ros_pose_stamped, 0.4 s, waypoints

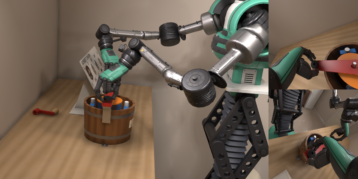R 506 -124 213, 0 0 -100, -54 84 0, 35, tips 15 22 124, 24 72 125, 6 72 125, -10 41 64, -21 39 59. L 506 122 212, 1 -1 -100, -88 -48 0, 36, tips 15 -21 124, 23 -72 125, 6 -73 125, -10 -40 65, -21 -39 59. Base. Camera 396 1422 645, 1 -96 -29, -100 -3 8
right_pose: {position: {x: 0.5055, y: -0.1238, z: 0.2133}, orientation: {x: -0.280, y: 0.960, z: 0.000, w: 0.001}}
right_gripper: {position: 0.0354}
right_thumb: {thumb_x: 0.0150, thumb_y: 0.0218, thumb_z: 0.1243}
right_index: {index_x: 0.0238, index_y: 0.0723, index_z: 0.1252}
right_middle: {middle_x: 0.0063, middle_y: 0.0720, middle_z: 0.1250}
right_ring: {ring_x: -0.0096, ring_y: 0.0410, ring_z: 0.0644}
right_little: {little_x: -0.0210, little_y: 0.0387, little_z: 0.0593}
left_pose: {position: {x: 0.5056, y: 0.1220, z: 0.2115}, orientation: {x: 0.861, y: -0.508, z: 0.007, w: 0.004}}
left_gripper: {position: 0.0360}
left_thumb: {thumb_x: 0.0150, thumb_y: -0.0215, thumb_z: 0.1243}
left_index: {index_x: 0.0235, index_y: -0.0723, index_z: 0.1255}
left_middle: {middle_x: 0.0063, middle_y: -0.0725, middle_z: 0.1250}
left_ring: {ring_x: -0.0097, ring_y: -0.0402, ring_z: 0.0648}
left_little: {little_x: -0.0211, little_y: -0.0386, little_z: 0.0591}
base: {forward: 0.0000, left: 0.0000, turn_left: 0.000}

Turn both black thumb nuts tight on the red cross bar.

right_pose: {position: {x: 0.5043, y: -0.1240, z: 0.2139}, orientation: {x: -0.284, y: 0.959, z: -0.001, w: -0.001}}
right_gripper: {position: 0.0355}
right_thumb: {thumb_x: 0.0149, thumb_y: 0.0224, thumb_z: 0.1244}
right_index: {index_x: 0.0238, index_y: 0.0724, index_z: 0.1252}
right_middle: {middle_x: 0.0063, middle_y: 0.0721, middle_z: 0.1249}
right_ring: {ring_x: -0.0096, ring_y: 0.0400, ring_z: 0.0654}
right_little: {little_x: -0.0206, little_y: 0.0389, little_z: 0.0595}
left_pose: {position: {x: 0.5042, y: 0.1222, z: 0.2110}, orientation: {x: 0.863, y: -0.505, z: 0.002, w: 0.002}}
left_gripper: {position: 0.0362}
left_thumb: {thumb_x: 0.0147, thumb_y: -0.0217, thumb_z: 0.1243}
left_index: {index_x: 0.0235, index_y: -0.0724, index_z: 0.1255}
left_middle: {middle_x: 0.0063, middle_y: -0.0726, middle_z: 0.1249}
left_ring: {ring_x: -0.0097, ring_y: -0.0403, ring_z: 0.0657}
left_little: {little_x: -0.0210, little_y: -0.0391, little_z: 0.0593}
base: {forward: 0.0000, left: 0.0001, turn_left: 0.000}
